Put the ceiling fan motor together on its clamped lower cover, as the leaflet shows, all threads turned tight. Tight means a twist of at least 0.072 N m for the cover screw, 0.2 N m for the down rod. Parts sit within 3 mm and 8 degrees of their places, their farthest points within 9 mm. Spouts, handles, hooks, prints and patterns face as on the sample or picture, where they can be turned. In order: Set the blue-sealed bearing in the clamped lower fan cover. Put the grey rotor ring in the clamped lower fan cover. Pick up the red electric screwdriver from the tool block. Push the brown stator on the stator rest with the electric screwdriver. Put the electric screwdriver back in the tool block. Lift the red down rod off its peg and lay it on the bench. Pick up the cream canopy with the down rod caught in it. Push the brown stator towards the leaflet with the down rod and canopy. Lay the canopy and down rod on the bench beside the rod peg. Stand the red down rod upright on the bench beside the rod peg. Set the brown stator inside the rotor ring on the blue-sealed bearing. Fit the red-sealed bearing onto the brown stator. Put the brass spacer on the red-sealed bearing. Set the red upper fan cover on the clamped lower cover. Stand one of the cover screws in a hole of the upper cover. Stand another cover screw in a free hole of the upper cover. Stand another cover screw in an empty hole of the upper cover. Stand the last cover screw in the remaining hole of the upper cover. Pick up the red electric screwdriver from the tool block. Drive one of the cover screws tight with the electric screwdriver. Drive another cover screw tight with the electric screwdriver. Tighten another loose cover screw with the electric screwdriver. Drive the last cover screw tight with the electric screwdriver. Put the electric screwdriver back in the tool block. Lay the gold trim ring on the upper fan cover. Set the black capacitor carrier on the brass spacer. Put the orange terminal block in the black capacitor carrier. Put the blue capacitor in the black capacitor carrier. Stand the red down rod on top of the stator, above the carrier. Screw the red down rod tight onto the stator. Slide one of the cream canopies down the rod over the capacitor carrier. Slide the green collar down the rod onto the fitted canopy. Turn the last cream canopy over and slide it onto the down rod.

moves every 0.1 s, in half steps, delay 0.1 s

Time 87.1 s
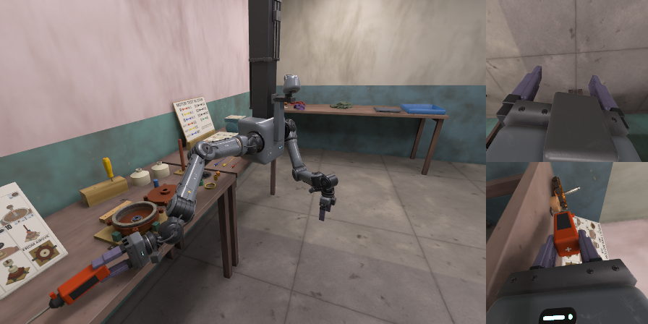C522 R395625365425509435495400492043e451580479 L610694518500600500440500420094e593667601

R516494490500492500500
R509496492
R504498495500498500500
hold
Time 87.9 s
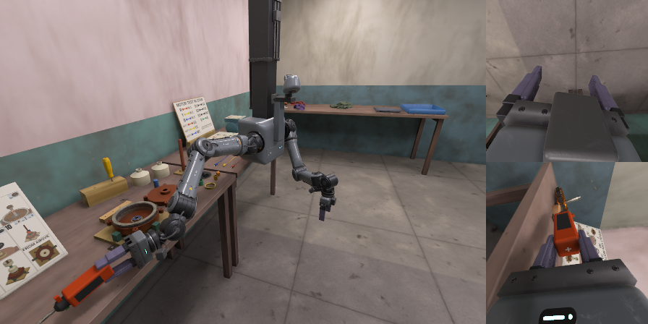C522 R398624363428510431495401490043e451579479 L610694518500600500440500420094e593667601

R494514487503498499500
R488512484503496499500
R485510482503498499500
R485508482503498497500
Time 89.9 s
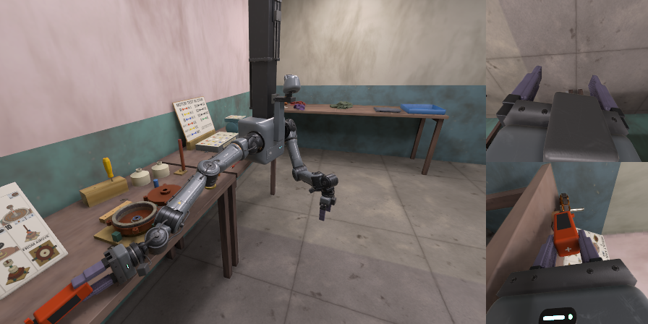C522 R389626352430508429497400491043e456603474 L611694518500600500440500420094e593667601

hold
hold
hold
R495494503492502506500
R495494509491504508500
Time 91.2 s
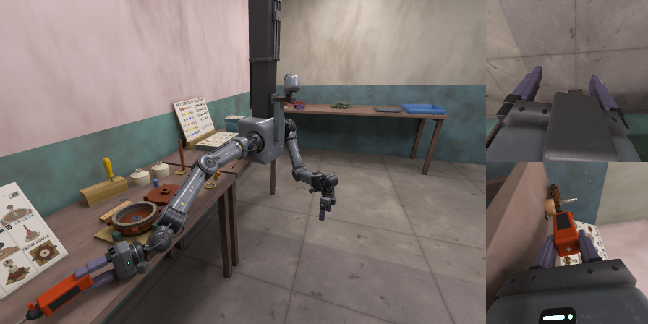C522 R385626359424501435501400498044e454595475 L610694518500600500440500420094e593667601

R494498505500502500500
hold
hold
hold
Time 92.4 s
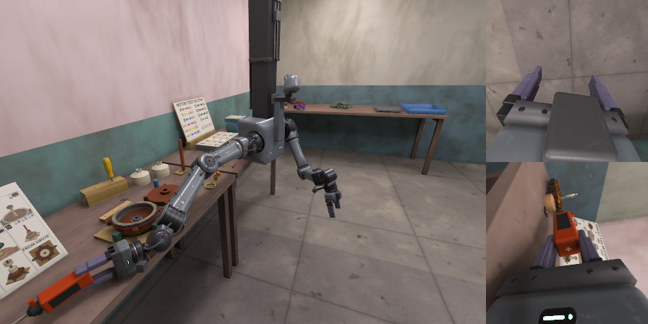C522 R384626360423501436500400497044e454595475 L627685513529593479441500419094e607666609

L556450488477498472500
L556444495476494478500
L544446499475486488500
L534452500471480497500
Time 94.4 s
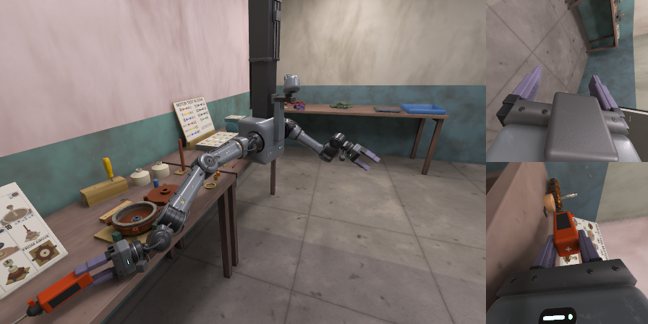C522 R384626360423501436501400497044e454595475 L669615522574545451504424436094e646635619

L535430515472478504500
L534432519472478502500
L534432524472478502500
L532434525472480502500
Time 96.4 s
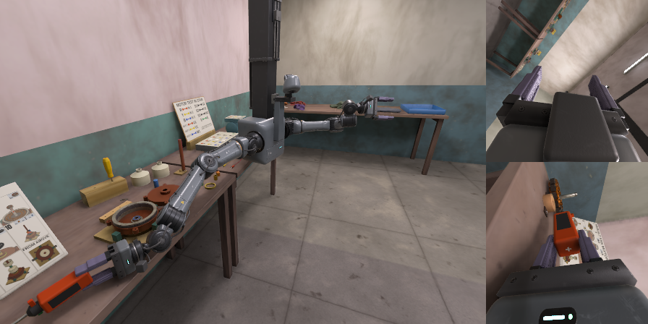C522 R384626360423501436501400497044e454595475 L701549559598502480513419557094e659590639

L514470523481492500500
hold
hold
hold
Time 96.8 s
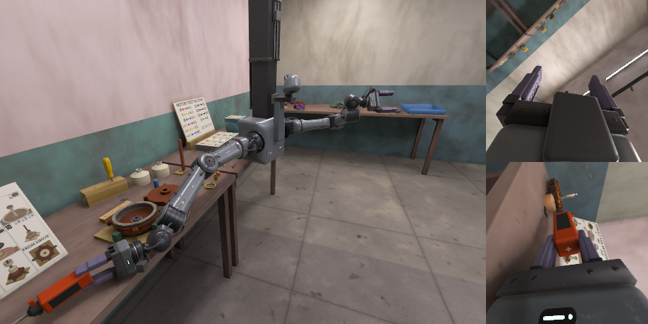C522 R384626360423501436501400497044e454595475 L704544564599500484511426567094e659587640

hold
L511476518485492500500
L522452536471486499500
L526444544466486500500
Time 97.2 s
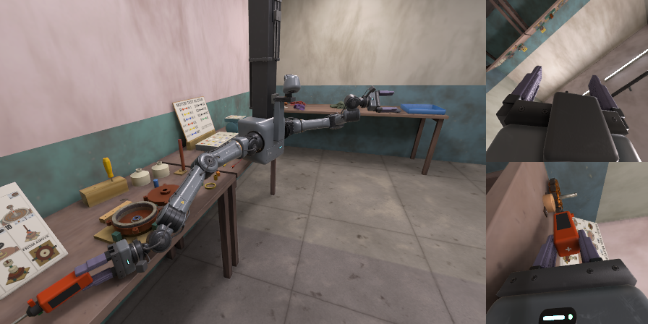C522 R384626360423501436501400497044e454595475 L705540567599499489508432573094e659583641

L527448542468486500500
L525446541468486500500
L525446541466486500500
L525448541466486500500
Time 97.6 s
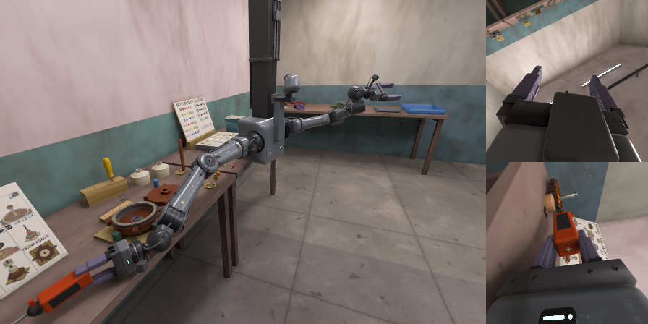C522 R384626360423501436501400497044e454595475 L711528576600498500499452588094e657577641

L525448541466484500500
L525446541466484500500
L525448541468486500500
L523448541468486500500
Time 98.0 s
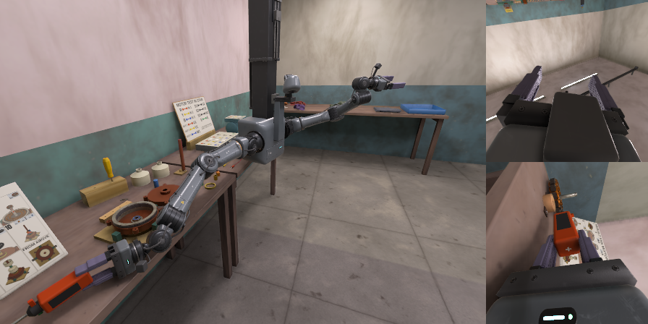C522 R384626360423501436501400497044e454595475 L717517585599499512488476596094e655571637

L523450541468486500500
L519460533473488498500
L513470525482490498500
L508484513490496499500
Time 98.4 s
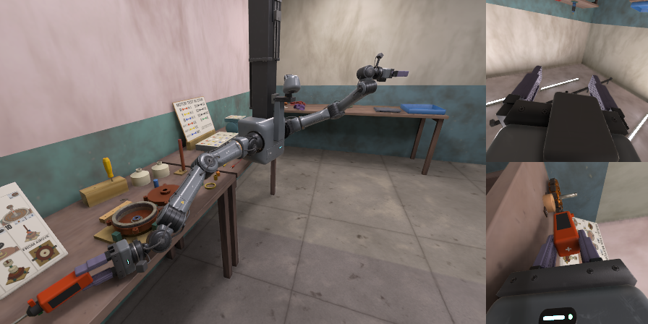C522 R384626360423501436501400497044e454595475 L722507594598503521479497598094e653565632

L501494503
L500500500500500500500
hold
L501500504500498500500
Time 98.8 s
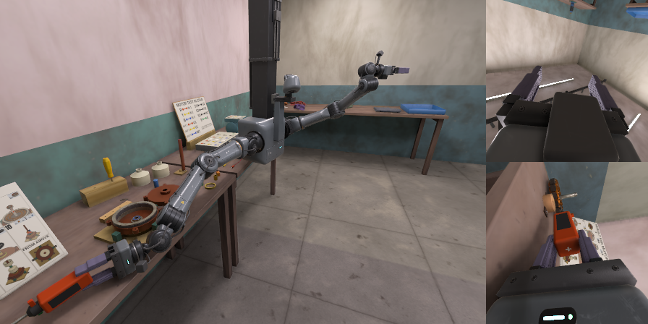C522 R384626360423501436501400497044e454595475 L722505595598503522478500598094e653565631

L503498524502492501500
L507496551504486501500
L511494579507478504500
L511494598509472505500
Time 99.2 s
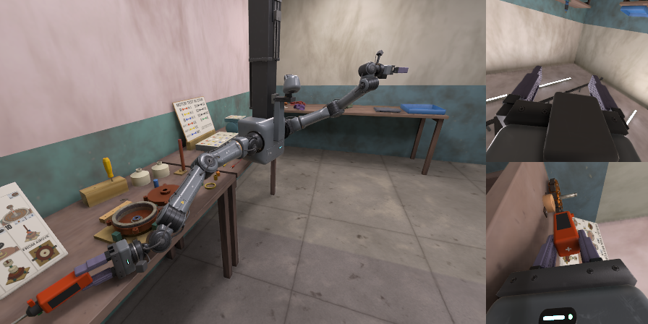C522 R384626360423501436501400497044e454595475 L723505602595504530470498596094e652562637

L513492605507470504500
L512494607507468504500
L511492604507470504500
L511492604507470504500
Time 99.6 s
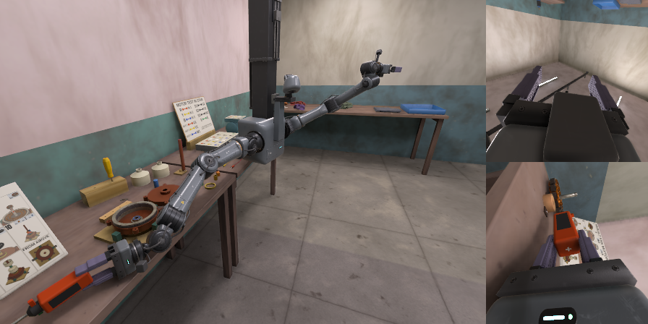C522 R384626360423501436501400497044e454595475 L726503626586504552449491586094e650557648

L511492604509470505500e493488523
L511490604510470503500e493492515
L509490604510470503500e498496506
L509492604507468504500
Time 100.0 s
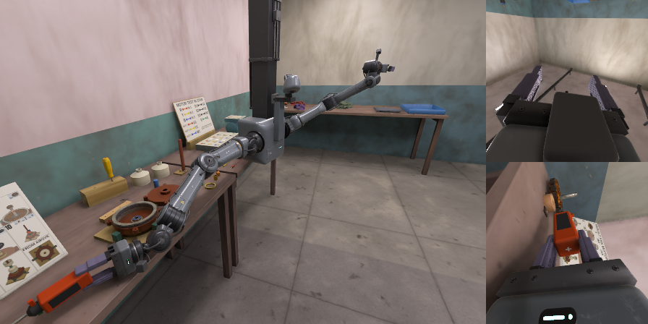C522 R384626360423501436501400497044e454595475 L729501649571503570431484571094e649556652

L510492602507468504500
L510490600510470503500e505506485
L508490601510470503500e505506470
L507492597508470502500e499500462
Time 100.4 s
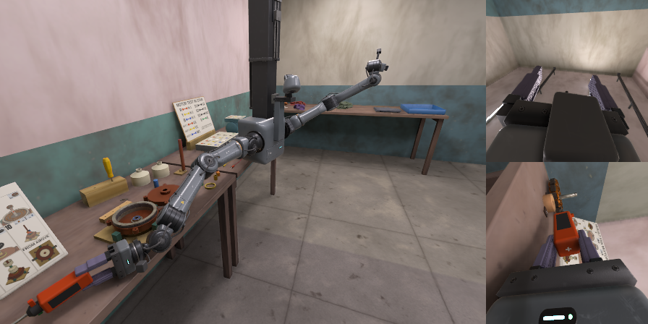C522 R384626360423501436501400497044e454595475 L731499672553500585417478551094e650556648

L507494578506476502500e497494470
L505494558506482502500
L503496530
L501500509
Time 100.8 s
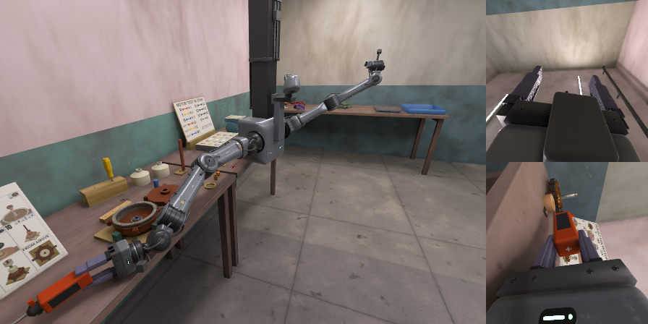C522 R384626360423501436501400497044e454595475 L732498688537497593410474535094e649555644

L501500498500500500500
hold
hold
hold
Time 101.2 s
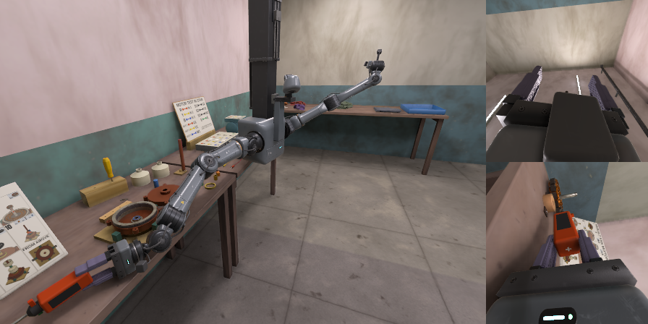C522 R384626360423501436501400497044e454595475 L732498688537497593410474535094e649555643

hold
R499496504
R497494510500498500500
R495492515500496500500
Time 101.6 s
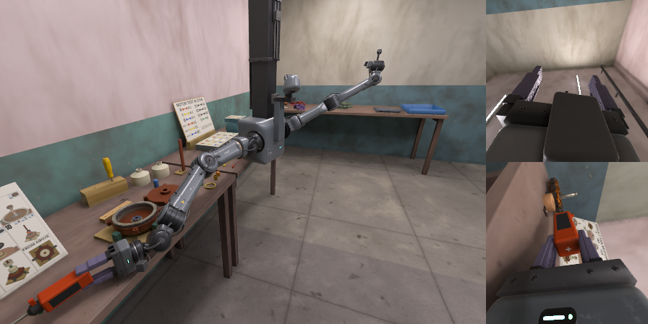C522 R384626361424502436500400497044e454592475 L732498689537497593410474535094e649555643

R491492522503496499500
R488492524503496497500
R486494523503496497500
R485500520505494497500
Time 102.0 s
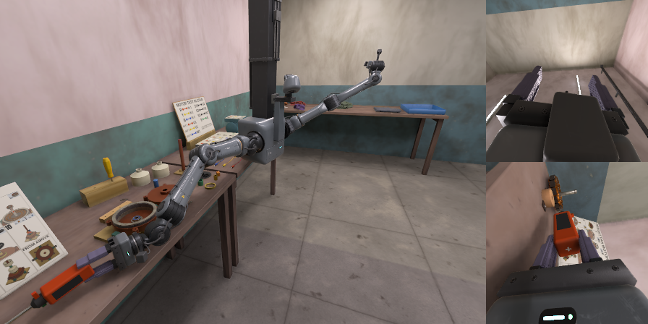C522 R382625366426505433498400494044e453582477 L732498688537497593410474535094e649555643

R484500518506494495500
R484500516505496497500
R488500511504498499500
R494500505503498499500
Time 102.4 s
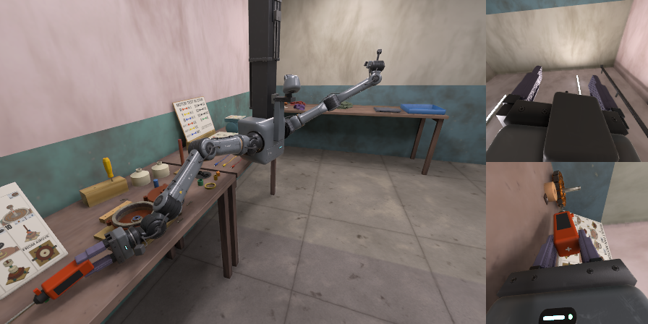C522 R379625370428510431496401490044e453577479 L732498688537497593410474535094e649555643

hold
hold
hold
R501498498
R511498491 B500500497
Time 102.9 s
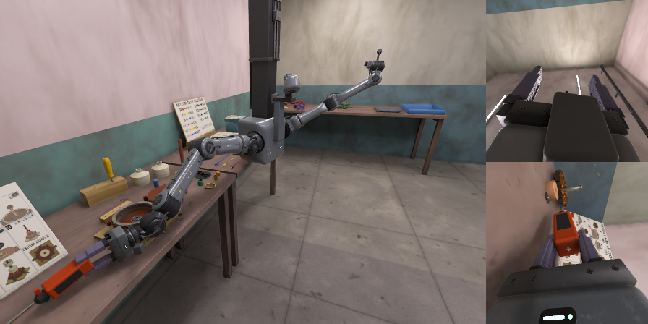C522 R379625370429511430495401489044e453576479 L732498688537497593410474535094e649555643

R527498481497496501500 B500500492
R540498473497494501500 B500500487
R548500467500494500500 B500500484
R548498467500494500500 B500501484
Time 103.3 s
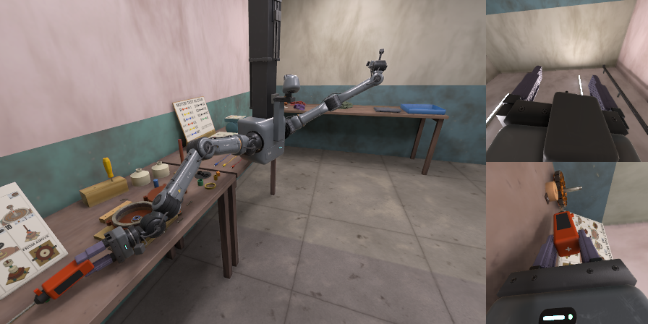C522 R379625370429511431495401489044e450577481 L735498681541497591411474538094e651555639

R543498470499494502500 B500501486
R534498479 B500500489
R518500489498498499500
hold
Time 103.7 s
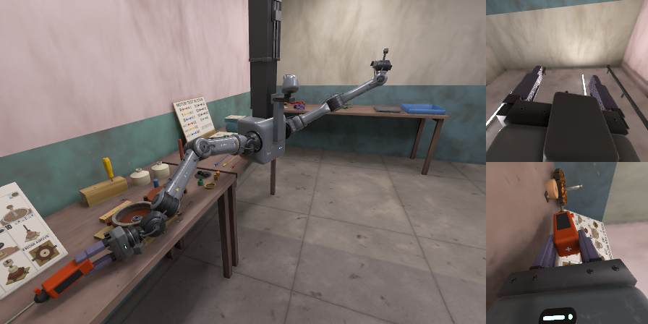C522 R378625370429511431495401490044e447578482 L738498675544497590413474541094e652555635

hold
R499498502499500502500
hold
hold
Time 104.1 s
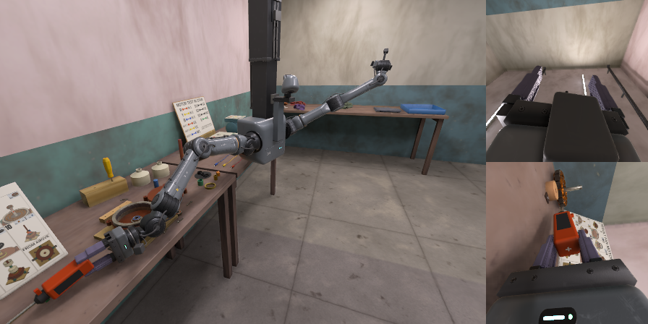C522 R379625370429511430496401490044e447578482 L738498675543497590413474541094e652555635

hold
R497502495500498500500
R495506490
R492512487503496499500
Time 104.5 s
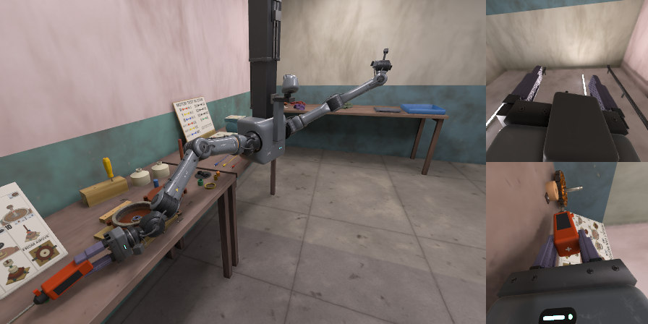C522 R378626369429511430495401489044e447579482 L738498675543497590413474541094e652555635

R490512484503496497500
R491508482503496499500
R492506485
R492502487
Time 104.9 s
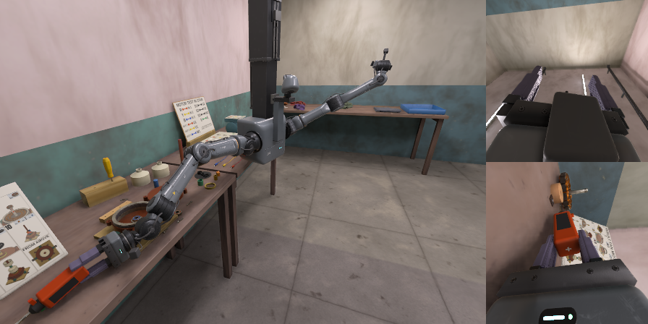C522 R376628366432514428494401487044e447585481 L738498675543497590413474541094e652555635

R492500487500500500500
R492496487
R494496487
R494498486
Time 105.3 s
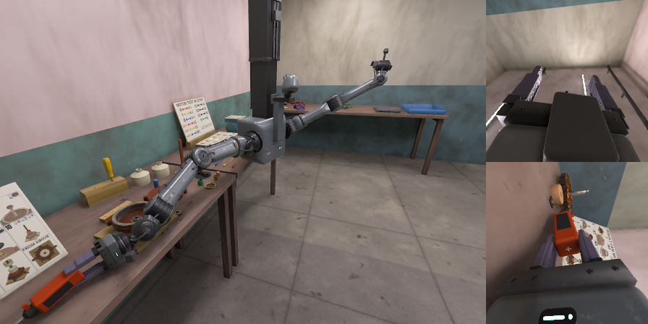C522 R375628363432515428494401486044e447591480 L738498675543497590413474541094e652555635

R494498486
R494498486
R492498487
R490498493
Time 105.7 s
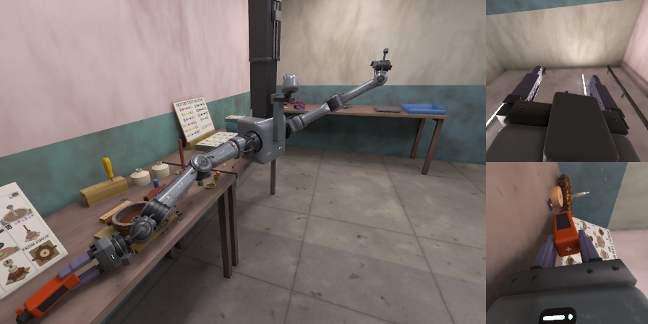C522 R373628360432515429493401486044e447601480 L738498675543497590413474541094e652555635

R493500496
R497500495
hold
hold
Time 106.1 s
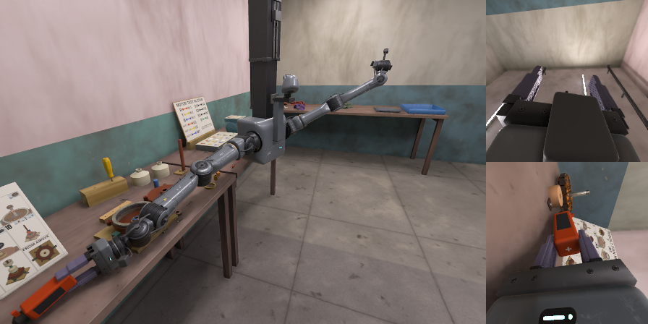C522 R372629360432514428494401486044e449605479 L738498675543497590413474541094e652555635

hold
R498494499
R498490499497500503500
R500486500492500504500
R500484500492500504500
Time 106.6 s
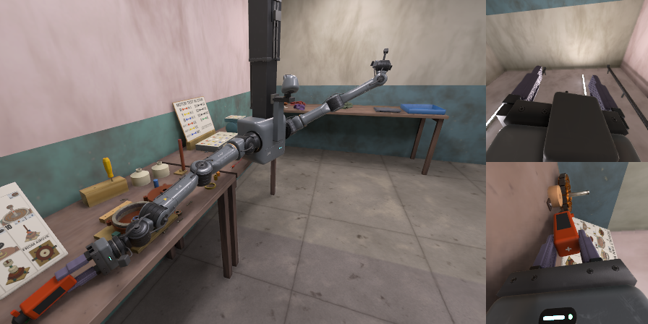C522 R372628360432513428495401487044e448604480 L738498675543497590413474541094e652555635

R500488500495500503500
R501488498495500503500
hold
R499490497
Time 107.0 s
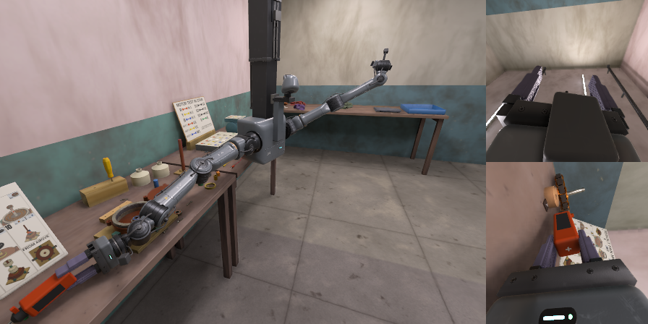C522 R373627360431512428495401488044e447602480 L738498675543497590413474541094e652555635

hold
hold
R497492497492500506500
hold
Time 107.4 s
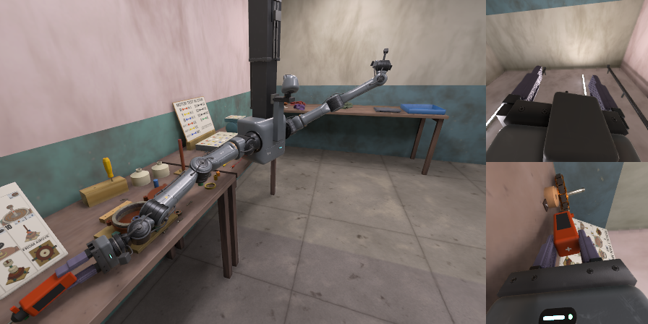C522 R373626360431513428495401488044e447601480 L738498675543497590413474541094e652555635

hold
R499490497
hold
R500492500
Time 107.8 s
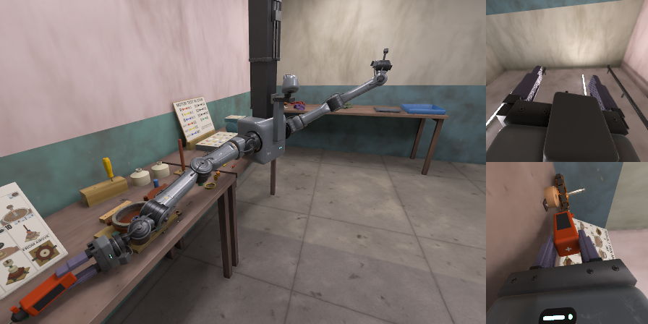C522 R373626360431512428495401488044e447600480 L738498675543497590413474541094e652555635

hold
R500492500
hold
hold
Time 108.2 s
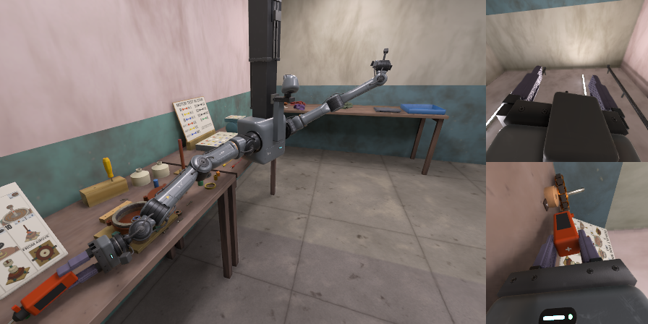C522 R373626361431512428495401488044e447597480 L738498675543497590413474541094e652555635

hold
hold
R497496497495500503500
R497500497497500501500
R499508497500500500500
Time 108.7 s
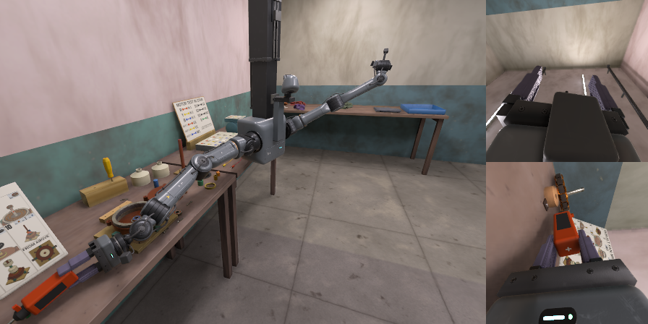C522 R373626361431512428494401488044e447598480 L738498675543497590413474541094e652555635

R503512497503498499500
R514510502
R515506518
R511502525
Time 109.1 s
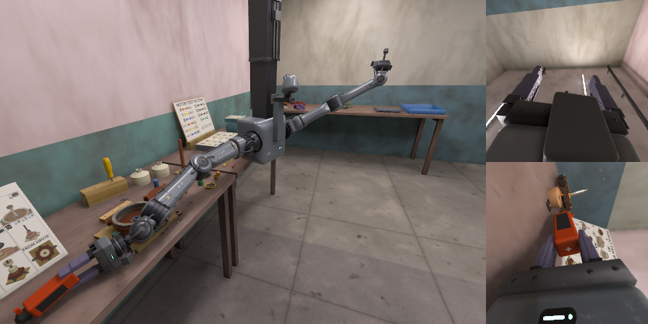C522 R375628361432514428494401487044e447592480 L738498675543497590413474541094e652555635

R506498527497502501500e508444501
R504492520492502506500e508466501
R505486512486500510500e502486501
R505484506482500511500
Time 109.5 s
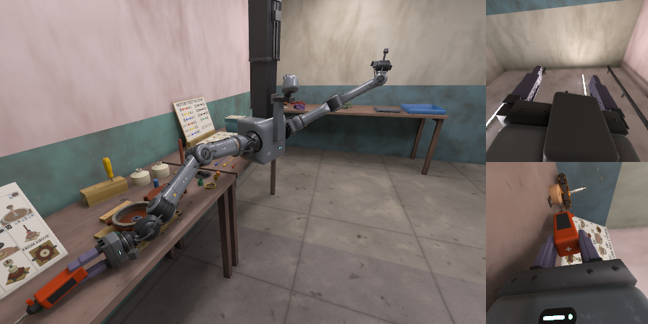C522 R376627366431509428497400491044e448584480 L738498675543497590413474541094e652555635

R503482503482500511500
R499482496
R498480487500500500500
R498480480506500495500
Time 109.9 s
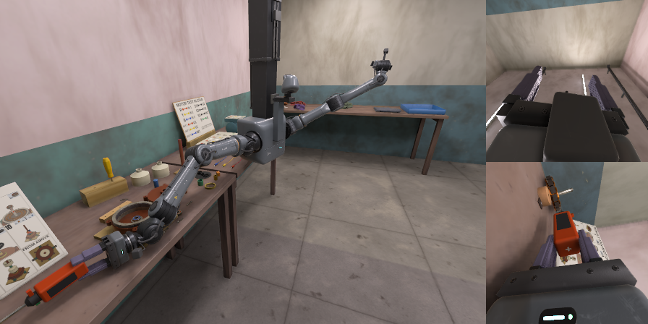C522 R377624366431499427502400500044e448585480 L738498675543497590413474541094e652555635

R497484478506500495500
R497494484505500497500
R498506493
R501510498
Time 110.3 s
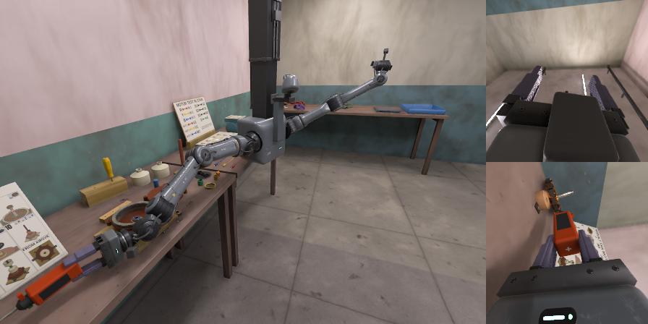C522 R376622363431505427499400495044e448587479 L738498675543497590413474541094e652555635

R500512500
R501508498
R499508497
R498506499
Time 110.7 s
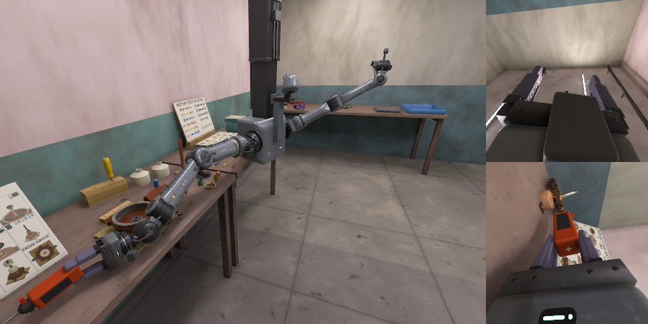C522 R376624362431504427499400495044e448590479 L738498675543497590413474541094e652555635

R500506500
hold
hold
hold
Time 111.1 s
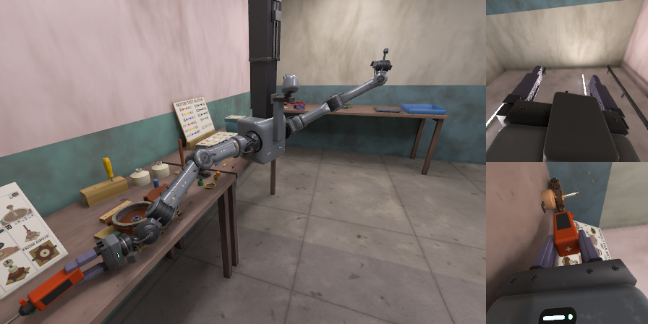C522 R376626363431504427499400495044e448590479 L738498675543497590413474541094e652555635

hold
hold
R500500500
hold
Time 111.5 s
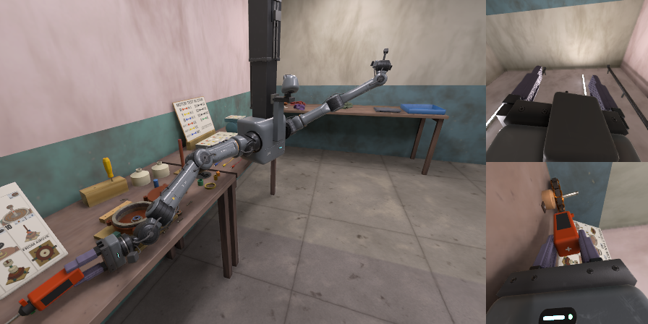C522 R376626363431504427499400495044e448590479 L738498675543497590413474541094e652555635

hold
hold
hold
R502496501
R503494505
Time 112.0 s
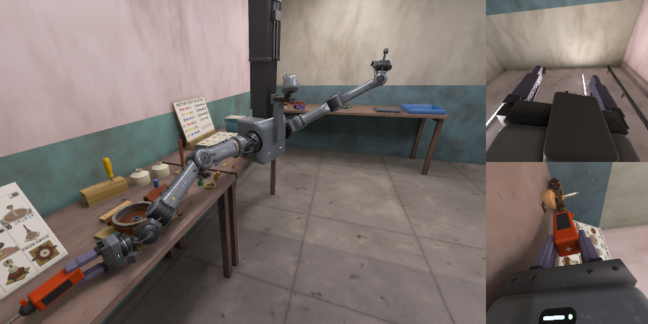C522 R377626363431504427499400495044e448590479 L738498675543497590413474541094e652555635

R501486504497500503500
R500478500494500505500
R497480491495500503500
R495490484496500501500
